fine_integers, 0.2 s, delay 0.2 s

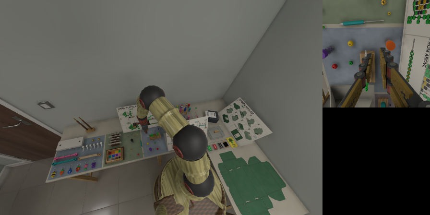R 539 151 123, -1 -1 -100, 100 -8 0, 16. Base. Camera 49 169 1110, 58 -21 -79, -33 -94 0
53950,15125,12330,23065,21263,-181,1623,0,0,0

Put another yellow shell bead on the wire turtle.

58490,23915,7664,22708,21771,-74,1622,22,8,1
